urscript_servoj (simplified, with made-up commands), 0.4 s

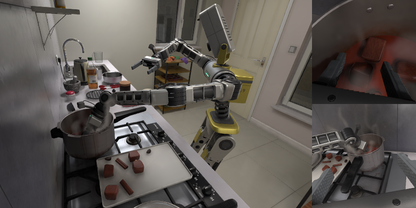R joints 116 31 -106 109 -133 18 67, 501 77 331, 53 80 -27, 84 -55 1, 110. L joints 92 32 -109 39 -109 55 37, 698 438 104, 48 41 -77, 37 -90 -25, 61. Torso joints 458. Base. Camera 354 988 582, 5 -89 -45, -99 -8 6
right: servoj([2.0314, 0.5393, -1.8514, 1.8987, -2.3262, 0.3070, 1.1751])
right: rq_move(0)
left: servoj([1.5986, 0.5537, -1.9035, 0.6881, -1.9030, 0.9667, 0.6487])
left: rq_move(114)
set_torso([0.458])
set_base([0.000, 0.000, 0.0000])

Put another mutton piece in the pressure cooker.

right: servoj([2.0304, 0.5397, -1.8508, 1.8989, -2.3267, 0.3070, 1.1754])
left: servoj([1.6647, 0.5657, -1.8884, 0.7086, -1.8899, 1.0304, 0.6125])
set_base([0.000, 0.000, -0.0003])
